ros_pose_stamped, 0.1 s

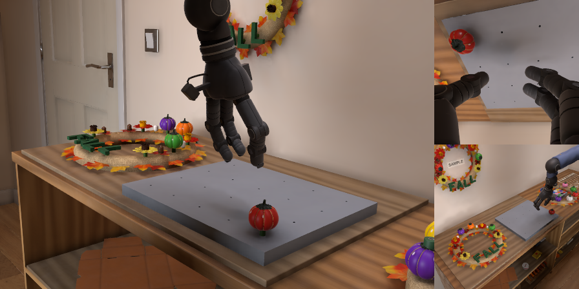R 588 -442 155, 21 -19 -96, 52 85 -6, 55, tips 0 -40 177, 15 38 178, -15 39 178. Camera -162 -802 372, 85 47 -24, 49 -87 3
pose: {position: {x: 0.5881, y: -0.4425, z: 0.1545}, orientation: {x: 0.262, y: 0.954, z: -0.065, w: 0.130}}
gripper: {position: 0.0555}
thumb: {thumb_x: 0.0000, thumb_y: -0.0397, thumb_z: 0.1766}
index: {index_x: 0.0152, index_y: 0.0381, index_z: 0.1780}
middle: {middle_x: -0.0152, middle_y: 0.0385, middle_z: 0.1781}

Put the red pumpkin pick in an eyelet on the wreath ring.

pose: {position: {x: 0.5428, y: -0.4861, z: 0.1395}, orientation: {x: 0.349, y: 0.923, z: -0.073, w: 0.147}}
thumb: {thumb_x: 0.0000, thumb_y: -0.0397, thumb_z: 0.1765}
index: {index_x: 0.0152, index_y: 0.0380, index_z: 0.1779}
middle: {middle_x: -0.0152, middle_y: 0.0382, middle_z: 0.1780}
